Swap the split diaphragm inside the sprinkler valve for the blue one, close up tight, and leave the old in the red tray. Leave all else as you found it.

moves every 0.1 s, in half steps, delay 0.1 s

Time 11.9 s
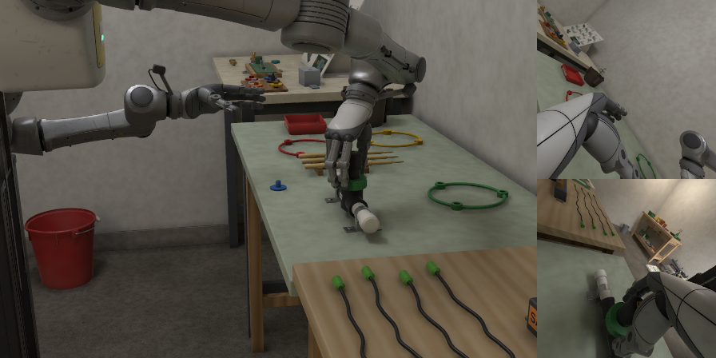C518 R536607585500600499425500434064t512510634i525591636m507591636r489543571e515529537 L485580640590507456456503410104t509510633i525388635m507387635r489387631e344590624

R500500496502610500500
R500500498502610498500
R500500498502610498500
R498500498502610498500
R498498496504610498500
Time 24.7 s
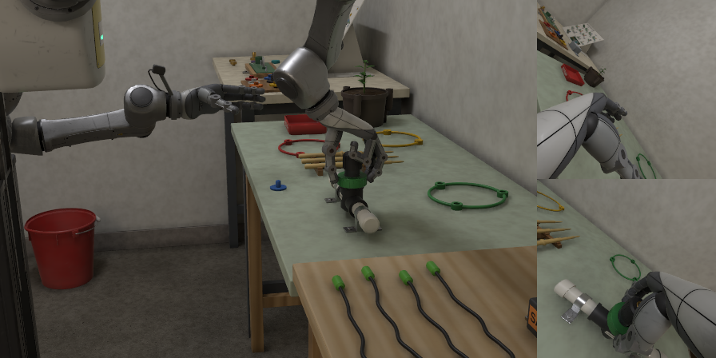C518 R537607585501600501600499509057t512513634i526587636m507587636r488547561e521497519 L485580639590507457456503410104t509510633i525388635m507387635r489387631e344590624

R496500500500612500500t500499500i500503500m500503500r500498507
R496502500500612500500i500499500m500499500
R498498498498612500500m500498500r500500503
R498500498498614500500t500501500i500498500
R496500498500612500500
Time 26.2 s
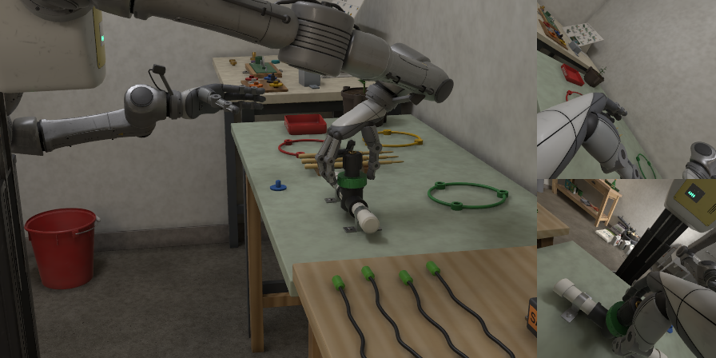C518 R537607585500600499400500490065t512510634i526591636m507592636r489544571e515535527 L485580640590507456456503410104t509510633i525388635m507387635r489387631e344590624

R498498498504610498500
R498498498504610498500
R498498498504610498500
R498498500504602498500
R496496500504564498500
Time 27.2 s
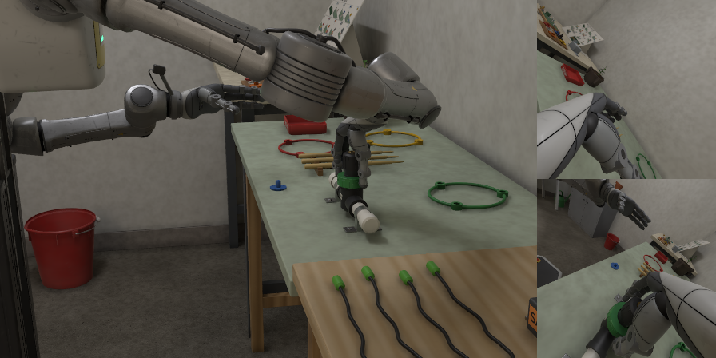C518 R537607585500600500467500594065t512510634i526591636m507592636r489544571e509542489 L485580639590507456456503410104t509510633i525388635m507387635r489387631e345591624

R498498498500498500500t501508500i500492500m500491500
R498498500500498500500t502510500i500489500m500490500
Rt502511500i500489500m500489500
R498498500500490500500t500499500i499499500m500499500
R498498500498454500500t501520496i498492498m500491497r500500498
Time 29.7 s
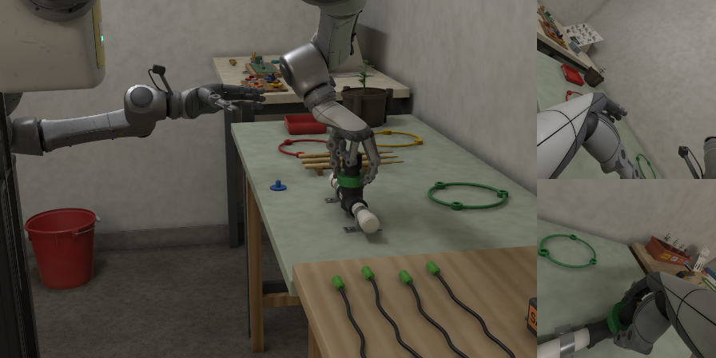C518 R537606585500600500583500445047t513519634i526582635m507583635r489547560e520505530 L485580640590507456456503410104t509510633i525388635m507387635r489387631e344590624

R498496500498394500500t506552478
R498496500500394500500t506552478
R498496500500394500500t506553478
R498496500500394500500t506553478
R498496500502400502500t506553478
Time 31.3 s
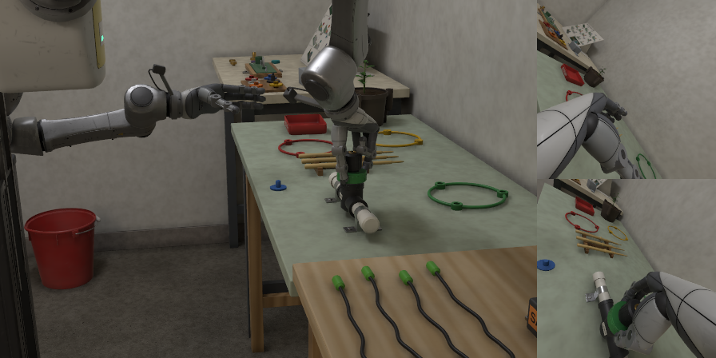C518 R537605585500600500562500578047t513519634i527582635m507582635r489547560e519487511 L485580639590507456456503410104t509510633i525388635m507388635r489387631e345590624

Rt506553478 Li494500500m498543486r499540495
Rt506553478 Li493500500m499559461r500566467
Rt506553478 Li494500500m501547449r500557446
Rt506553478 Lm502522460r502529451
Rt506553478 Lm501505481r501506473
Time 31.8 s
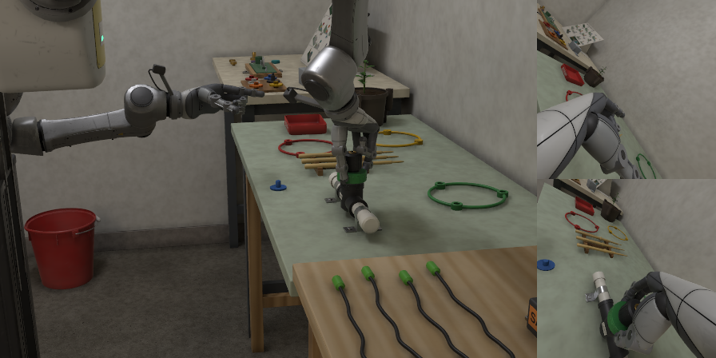C518 R537605585500600500562500578047t513519634i527582635m507582635r489547560e519487511 L485580639590507456456503410074t509510633i517388634m506451591r489456590e345590624

Rt506553478 Lr501499490
Rt506553478 Lr500499495
Rt506553478 Lr500499497
R498490498t506553478 L504504500500502498500t501495501i500508502
R498478498t506553478 L512512501498506496500t501491501i500512502
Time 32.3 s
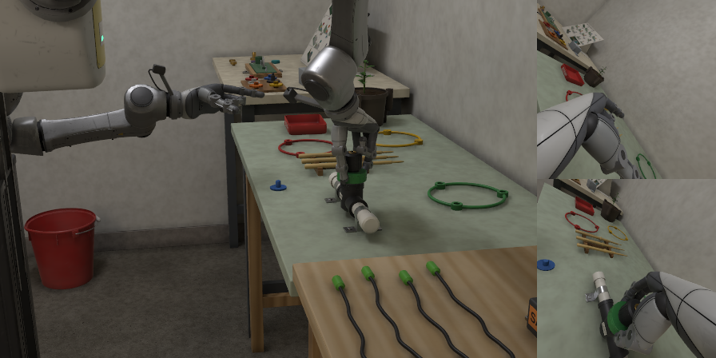C518 R537605585500600500562500578047t513519634i527582635m507582635r489547560e519487511 L485580639590507456456503410073t509510633i516388634m506453581r489456572e345590624

R498466500t506553478 L528522501494518496500t502489501i500514501
R496452502t506553478 L548532502490534498500t502490500i500511500
R504448494500504500500t506553478 L562534501486544501500t502491500i500509500
R517460477500510500500t506553478 L569526491483550511500t502491500i500509500
R526472459500514500500t506553478 L569518479485554517500t502490500i500510500
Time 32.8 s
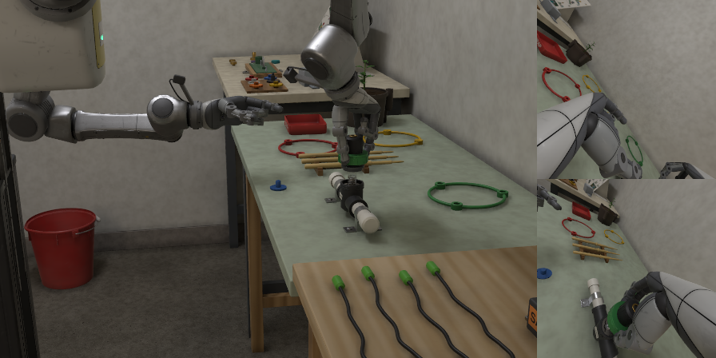C518 R538595584501600500564499577047t513519634i527582635m507582635r489547560e517478510 L496587638575501433433496425049t511494634i516407636m506453581r489456572e355590663

R535484444500518500500t506553478 L561510473489550521500t502490500i500509500
R545494432500522500500t506553478e493490470 L553506473491546526500t502491500i500509500e678358667
R548500428500524500500t506553478e494494468 L544502470495542526500t502491500i500510500
R546502428500526500500t506553478e495504470 L538498470499536526500t501492500i500511500
R546506428500526500500t506553478e495506470 L534498468503532528500t501492500i500507499
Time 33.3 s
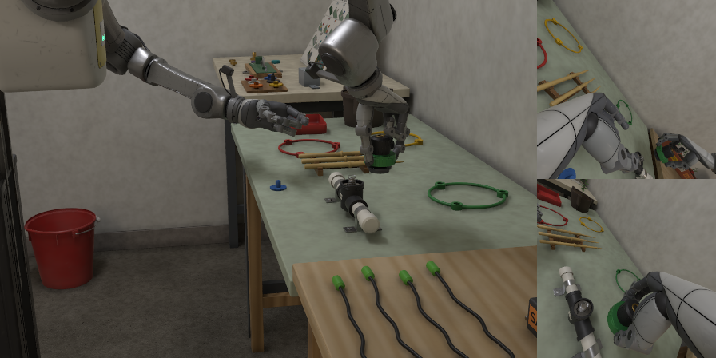C518 R549593568500600500577500563047t513519634i527582635m507582635r489547560e515474501 L510590630540504409412474460027t514480634i516422636m507453581r489456572e399559712

R546514428500526500500t506553478 L532496464507530530500t501492500i500507499
R545522430500526500500t506553478 L530498459510528533500t502491500i500505500e654366499
R543530436500526500500t506553478 L528498451516524535500t500493498i501511498m500500499r500500499
R539536442500524498500t506553478 L527496443522518537500t500501500i499500500
R537540444500524498500t506553478 L523496441528512537500t500500501i499499500
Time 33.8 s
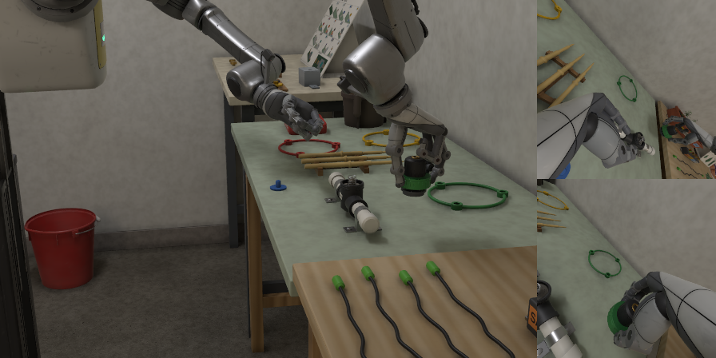C518 R563600549500600500591500541047t513519634i527582635m507582635r489547560e515481491 L519590619513520403417448478009t515469633i517435634m507453580r489456571e445519715

R537544444500524498500t506553478 L519498435536504536500t500494499i501506499
R532540450500522498500t506553478e504532496 L513498433542496532500t503474491i505525490m500500497r500500498e610412417
R522528465500516498500t506553478e506530504 L507500430545488528500t500499500i499498500m500500501r500500501e592450422
R511516481498510498500t506553478e506522504 L501502434547480522500i497490503m500500501r500500501e578482418
Rt506553478 L495506436547474512500i496486504e578502414
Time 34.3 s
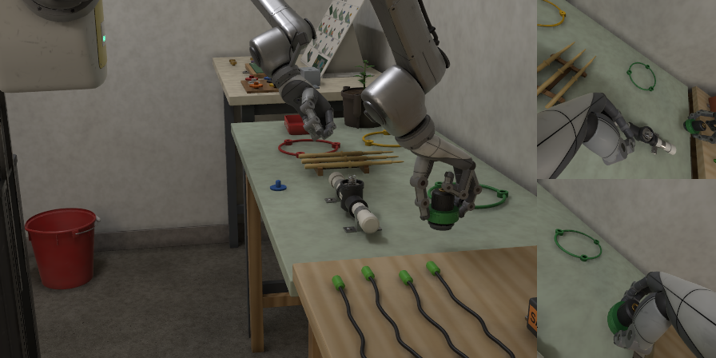C518 R571609538500600500597500525047t513519634i527582635m507582635r489547560e516488489 L524591606510552415435439455000t517460632i519441633m507453579r489456571e466501700

Rt506553478e502506504 L495508440548470498500e581512398
R496496500500500500500t506553478 L493512444549468484500
R498496500t506553478 L493512448548470470500
Rt506553478 L492516456546480460500
Rt506553478 L492514466540490458500
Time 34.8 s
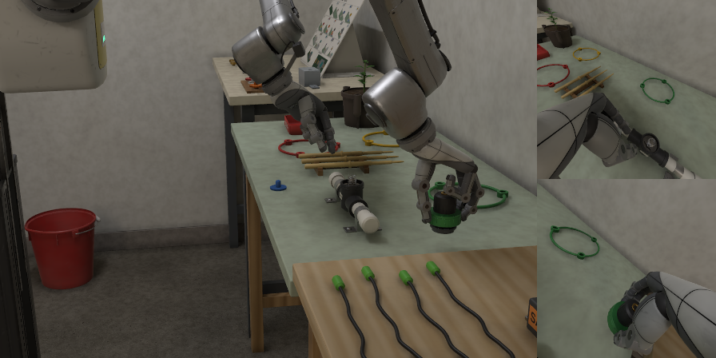C518 R571610538500600500597500524047t513519634i527582635m507582635r489547560e516490488 L525595595538578450448473419010t516468634i517431635m507453580r489456571e486504674

Rt506553478 L495508478528498465500
Rt506553478 L497502488517502479500
Rt506553478 L494500494508502490500
Rt506553478 L494500496
Rt506553478
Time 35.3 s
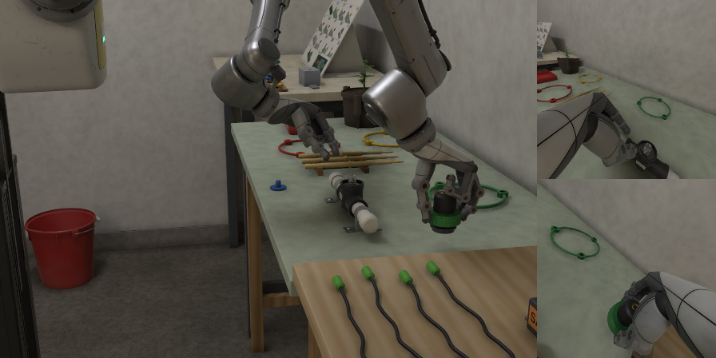C518 R571610538501600500597500524047t513519634i527582635m507582635r489547560e516490489 L526597592555576465447500415010t515468634i517431635m507453580r489456571e493510655

Rt506553478
Rt506553478
Rt506553478
Rt506553478
Rt506553478
Rt506553478
Rt506553478
Rt506553478
Rt507553478
R496496502t507553478 L496498504
R496496504t507553478
Rt507553478
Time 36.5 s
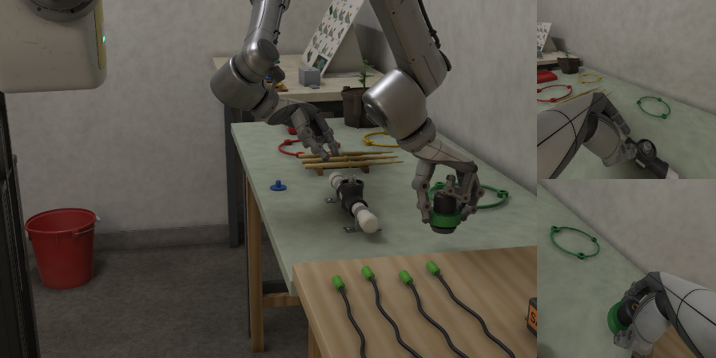C518 R571610538500600500597500524047t513519634i527582635m507582635r489547560e516490489 L526597592555576465447500415010t515468634i517431635m507453580r489456571e493511655

Rt507553478
Rt507553478
Rt507553478
Rt507553478 L502502496
Rt507553478 L510508492
Rt507553478 L521516483
Rt507553478 L531524475
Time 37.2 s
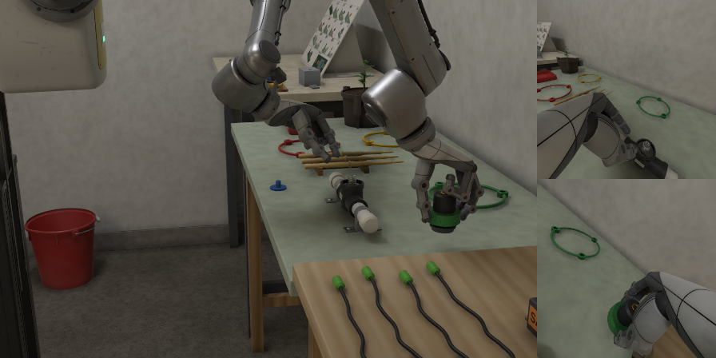C518 R571610538501600500597500524047t513519634i527582635m507582635r489547560e516490489 L527598591555576466447500415010t515468634i517431635m507453580r489456571e493511654

Rt507553478 L531528475
Rt507553478 L525526481
Rt507553478 L515522489
Rt507553478 L506516494
Rt507553478 L502508498
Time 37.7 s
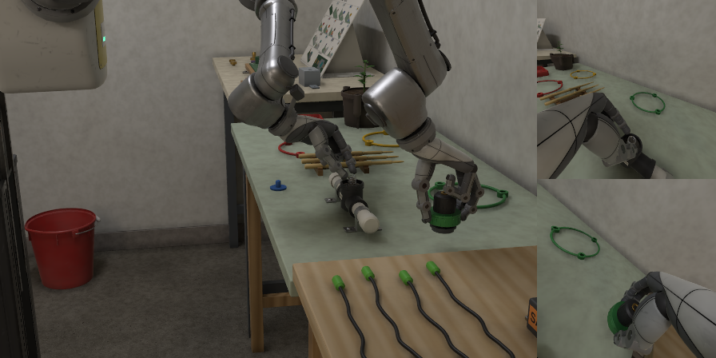C518 R571610538500600500597500524047t513519634i527582635m507582635r489547560e516490489 L535605585555576466447500415010t515468634i517431635m507453580r489456571e494517648

Rt507553478
Rt507553478
Rt507553478
Rt507553478 Lt500498500i500501500
Rt507553478 Lt501495500i500504500
Rt507553478 Lt501495500i500504500
Rt507553478 Lt501495500i500505500
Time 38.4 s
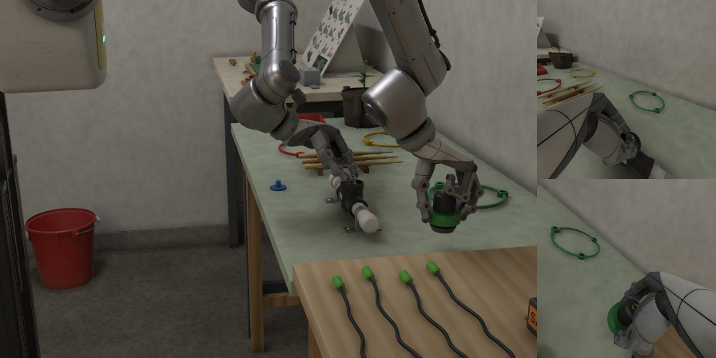C518 R571610538500600500597500524047t513519634i527582635m507582635r489547560e516490489 L535606585555576465447500415008t516466634i517432635m507453580r489456571e494518648

Rt507553478 Lt500499500i500501500
Rt507553478 Lt500495498i501505498m500500499r500500499
Rt507553478 Lt501492497i502509497m500500496r500500497
Rt507553478 L498492502t500492497i501508497
Rt507553478 L498482502t501492498r500500497
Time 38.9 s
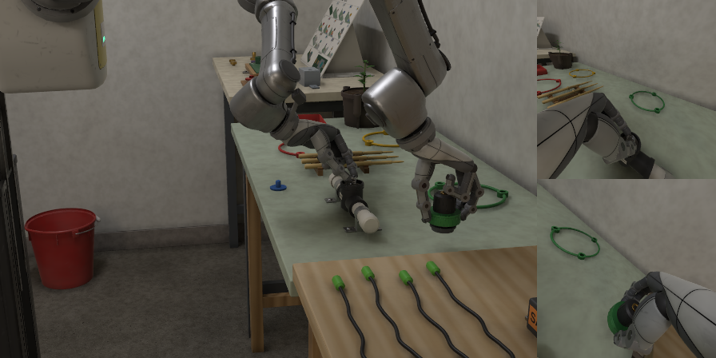C518 R571610538500600500597500524047t513519634i527582635m507582635r489547560e516490489 L535606585555576465447500415003t516463634i517436635m507453579r489456570e494518648

Rt507553478 L498470502t501492498m500500497r500500497
Rt507553478 L496464502t500492498m500500497r500500497
Rt507553478 L480464503t500492498m500500497r500500497
Rt507553478 L458470508500502500500t500492498m500500497r500499497
Rt507553478 L435480515
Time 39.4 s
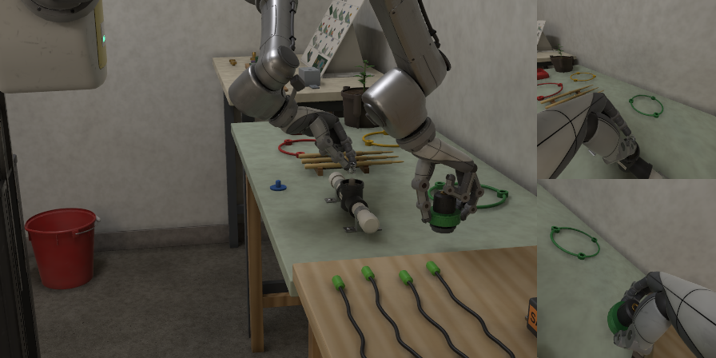C518 R571610538500600500597500524047t513519634i527582635m507582635r489547560e516490489 L534599585555576465447500416003t516463634i517436635m507452574r489456565e494513649

Rt507553478 L417492520500502500500t500493498i501507498m500500497r500499497
Rt507553478 L413510520500502500500e500506496
Rt507553478 L417528518500502500500t500493498m500500497r500499498e508496464
Rt507553478 L439550513500502500500e509504446
Rt507553478 L466570506e504532462
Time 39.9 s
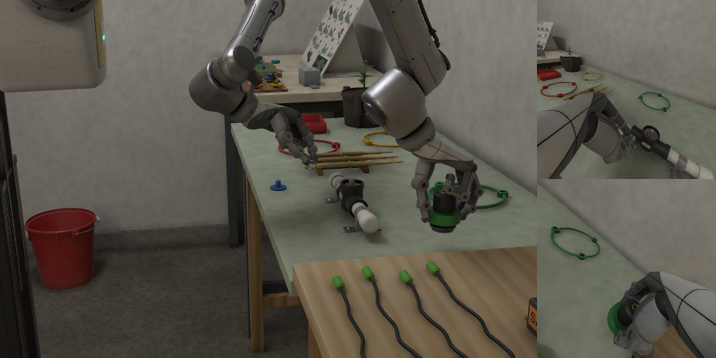C518 R571609538501600500597500524047t513519634i527582635m507582635r489547560e516490489 L514599590554576464445500417003t516463634i517436635m507452570r489455562e494512648

Rt507553478 L486574503t500493498m500499498r500499499
Rt507553478 L492570504
Rt507553478 L496552504
Rt507553478 L496534502
Rt507553478 L496522502
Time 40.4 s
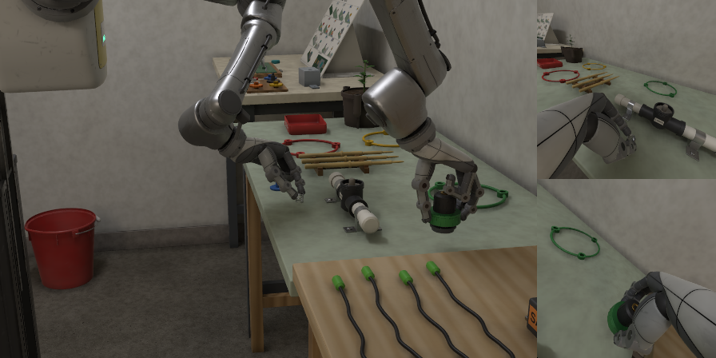C518 R571610538500600500597500524047t513519634i527582635m507582635r489547560e516490489 L510618591554576464444500417003t516463634i517436635m507451567r489453560e493524641

Rt507553478 L498518500
Rt507553478 L498510500
Rt507553478 L498502502
Rt507553478 Lt500494498i501506498
Rt507553478 Lt500497499i501503499m500500502r500500501
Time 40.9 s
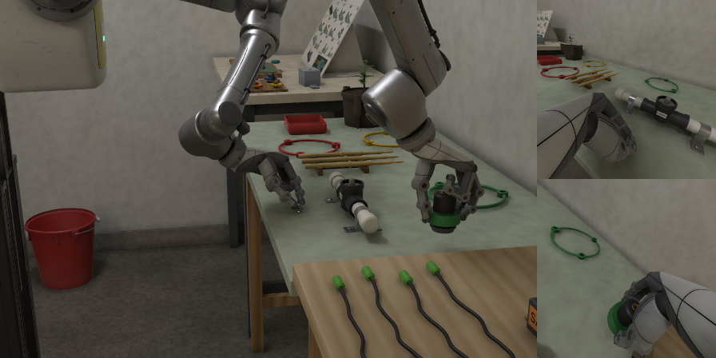C518 R571610538500600500597500524047t513519634i527582635m507582635r489547560e516490489 L510622591554576464444500417003t516463634i517436635m507451567r489453560e493526641

Rt507553478 Lt500498499r500501502
Rt507553478 Lt500499500i500501500m500500501r500500501
Rt507553478 Lt500499500i499500500m500500499r500500499
Rt507553478 Lt500501500
Rt507553478 Li500499500
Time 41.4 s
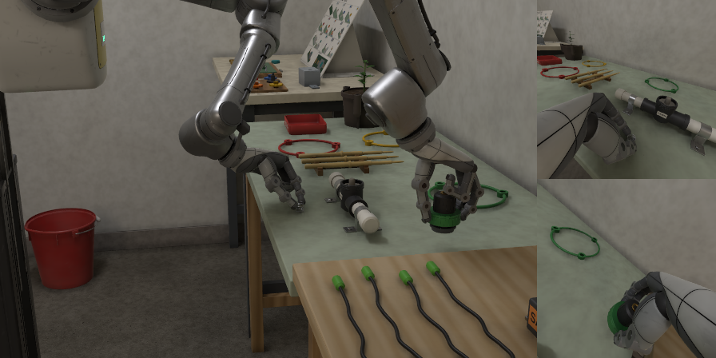C518 R571610538500600500597500524047t513519634i527582635m507582635r489547560e516490489 L510622591554576464444500417005t516464634i517434635m507451568r489454561e493526641

Rt507553478 Lt500501500
Rt507553478 Lt500502500i500497500
Rt507553478 Lt499506500i499495500m500500502r500501502
Rt507553478 Lr500501506
Rt507553478 Lm500501507r500503507
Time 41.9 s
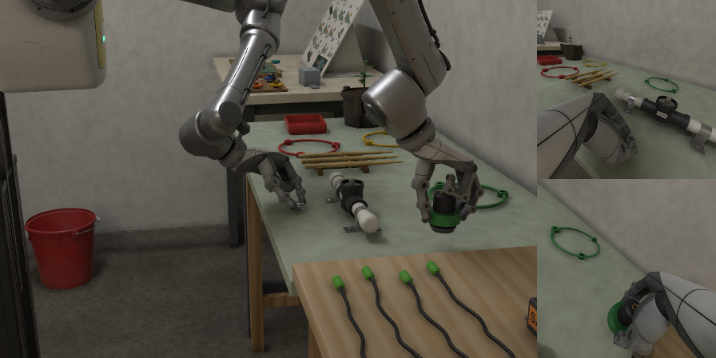C518 R571610538500600500597500524047t513519634i527582635m507582635r489547560e516490489 L510622591554576464444500417012t515469634i516430635m507451569r489455563e493526641

Rt507553478 Li500498500m500503507r500502507
Rt507553478 L498492502m500501507r500501505
Rt507553478 L498482502m499500506
Rt507553478 L494468504r500500502
Rt507553478 L490458506e508462500
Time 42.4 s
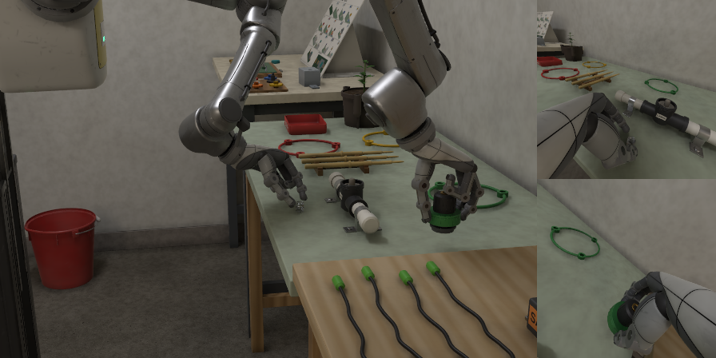C518 R571610538500600500597500524047t513519634i527582635m507582635r489547560e516490489 L510619591554576464444500417014t515470634i516427635m507453578r489456570e493525641

Rt507553478 L488462507e509458486
Rt507553478 L490474506m500500501e507466482
Rt507553478 L492486504e504480492
Rt507553478 Le502490496
Rt507553478
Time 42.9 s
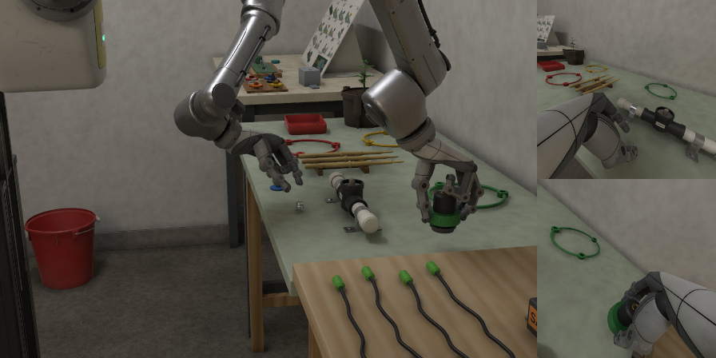C518 R571610538500600500597500524047t513519634i527582635m507582635r489547560e516490489 L507612592554576464444500417014t515470634i516427635m506453580r489457571e495517639

Rt507553478 L498498502
Rt507553478
Rt507553478 L500490500t501496500i500504500
Rt507553478 L504480500
Rt507553478 L512464499i500504500
Rt507553478 L522446495t500499500
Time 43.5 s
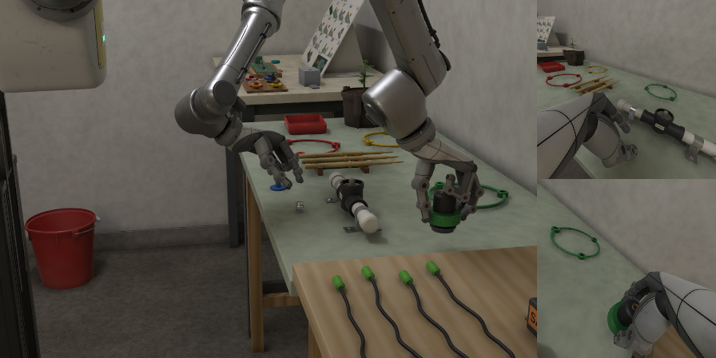C518 R571610538500600500597500524047t513519634i527582635m507582635r489547560e516490489 L508610592554576464444500417010t516468634i517430635m506453580r489457571e495514639

Rt507553478 L541448490t500495499i500506499m500500498r500500498
Rt507553477 L561462487t500499500i500502500m500499500r500500501
Rt507553477 L575482486t500499500i500502500r500500501
Rt507553478 L579496486500502502500t500503501i500499501m500500501
Rt507553478 L571508485t500501500i500499500
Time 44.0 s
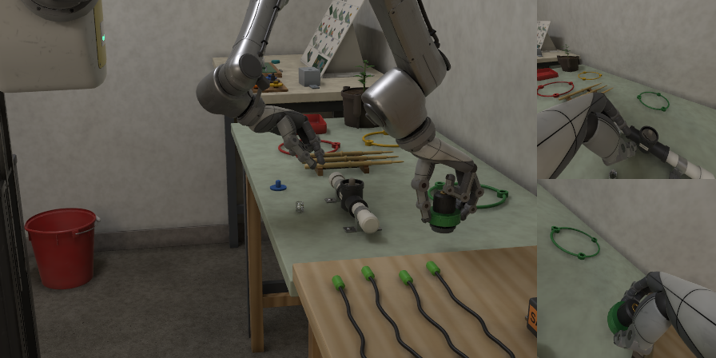C518 R571610538501600500597500524047t513519634i527582635m507582635r489547560e516490489 L524600589554576464444500417006t516465634i517434635m507453580r489457571e496502641

Rt507553478 L557516487500500500500
Rt507553477 L537524490
Rt507553477 L518526493
Rt507553477 L504524496
Rt507553478 L498520500
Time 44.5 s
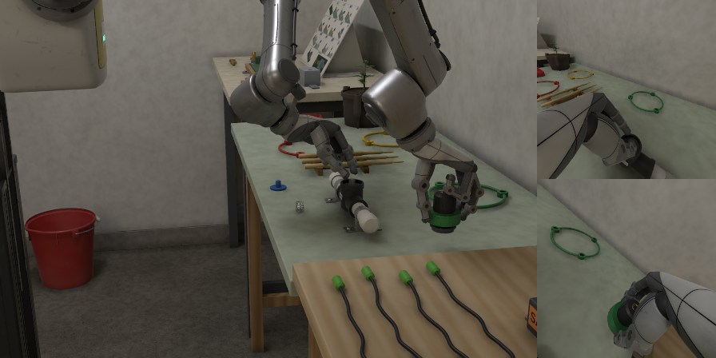C518 R571610538501600500597500524047t513519634i527582635m507582635r489547560e516490489 L535606585553577464444500417006t516466634i517433635m507453580r489457572e496507639

Rt507553478 L496510502
Rt507553478 Lt500502501
Rt507553477 Lt499504502
Rt507553477 Lt499506502
Rt507553477 Lt499500500i500504499r500500499
Rt507553478 Lt500494498i501510497m500500497r500500497
Rt507553478 Lt501488496i502515495
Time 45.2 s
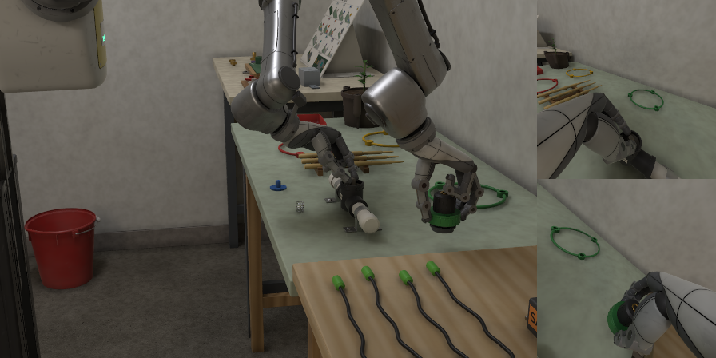C518 R571610538501600500597500524047t513519634i527582635m507582635r489547560e516490489 L536608585553577464444500417002t517462633i517434635m507453580r489457571e496508639

Rt507553478 Lt500488496i502514496m500500496r500500497
Rt507553477 Lt500492498i501508498m500500497r500500497
Rt507553477 L498490500t500492497i501509497m500500497r500500497
Rt508553477 L498476500t500490497i502511496m500500497r500500497
Rt508553478 L498456506500498500500t500495498i501506497m500500497r500499497
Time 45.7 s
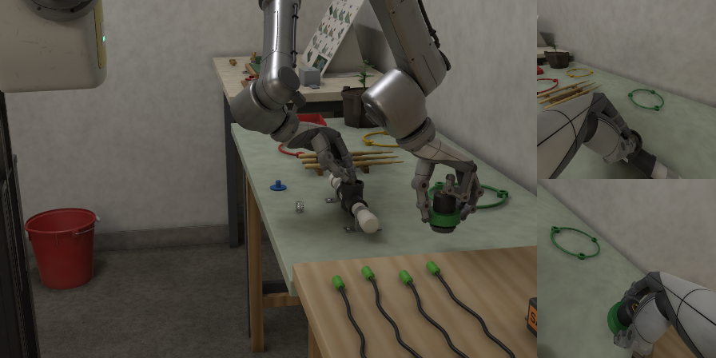C518 R571610538500600500597500524047t513519634i527582635m507582635r489547560e516490489 L535607585553577464444500417000t517460633i517438635m507453575r489457566e496508639

Rt508553478 L497442514500496500500t499501501i500499501m500500497r500499497
Rt508553477 L494444544502490504500t499500500i500500501m500499497r500499498
Rt508553477 L492456580502482506500t499505503i499494503m500500508r500501508
Rt508553477 L491474602502480506500t499502502i499498502
Rt508553478 L489488610502480506500t500501502i500501501
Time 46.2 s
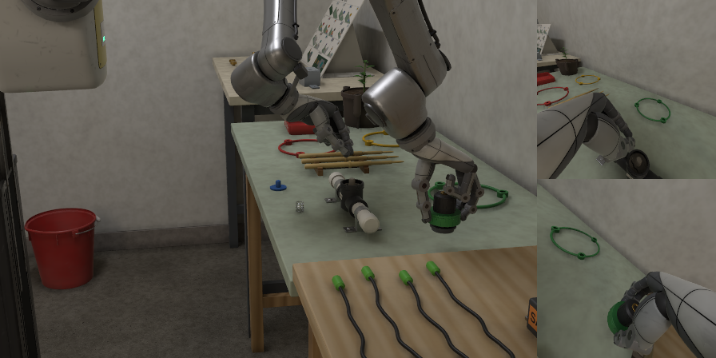C518 R571610538500600500597500524047t513519634i527582635m507582635r489547560e516490489 L535595594554579469451499413000t517457633i518441634m507453572r489456564e495497647

Rt508553478 L489496610502480506500t500496500i500505500e481480567
Rt508553477 L489498594502484504500t501495500i501505500
Rt508553477 L494498550t500498500
Rt508553477 Lt501492498i502509497m500500498r500500498
Rt508553477 Lt502485495i503516494m500500496r500500497
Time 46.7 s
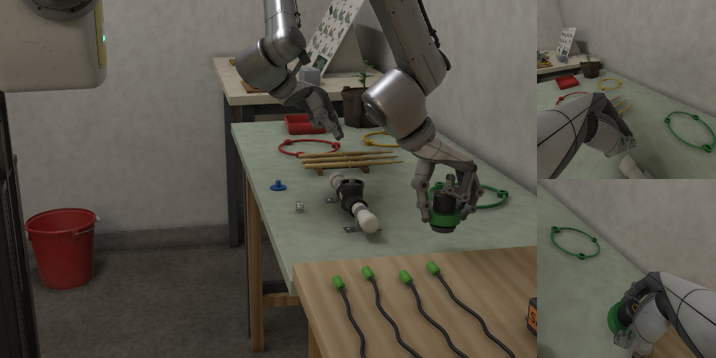C518 R571610538500600500597500524047t513519634i527582635m507582635r489547560e516490489 L533594619554581477464498407000t517457635i518442636m507453580r489457572e490492662

Rt508553477 L498498500t501486495i502513495r500500497
Rt508553478 Lt501495499i500504499m500500497r500500497
Rt508553478 Lt500497499i499503499m500500497r500500497
Rt508553477 L496498500m500500497
Rt508553477 L494500492500502500500t500501499i500500499m500501500r500499500
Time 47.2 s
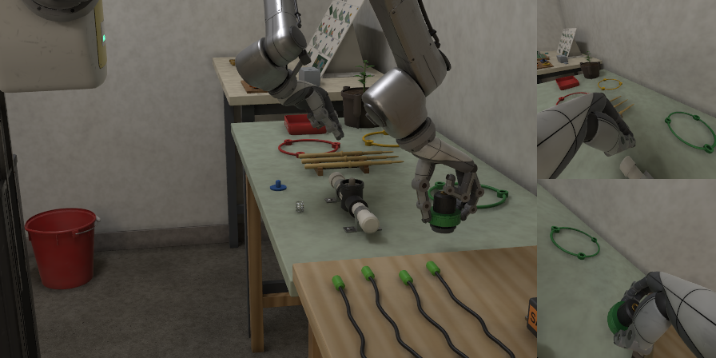C518 R571610538500600500597500524047t513519634i527582635m507582635r489547560e516490489 L533594619554581478464499407000t517456635i518443636m507453575r489457567e490492662

Rt508553477 L493502478498506498500t499507499i499493500m500500504r500500503
Rt508553477 L490506459498510496500t499510499i499489500m500500506r500500505
Rt508553477 L485508443498514496500
Rt508553477 L481510429498516496500t499505500i499494500
Rt508553477 L482510423498518494500
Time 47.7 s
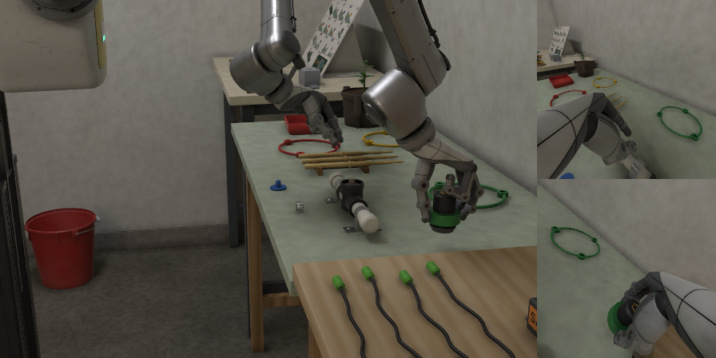C518 R571610538500600500597500524047t513519634i527582635m507582635r489547560e516490489 L530596608554580472456498410006t516465634i517434636m507453580r489457571e493496655

Rt508553477 L482510427498518494500
Rt508553477 L483508439498514494500
Rt508553477 L486506457498510496500
Rt508553477 L491504476500506498500
Rt508553477 L494500490
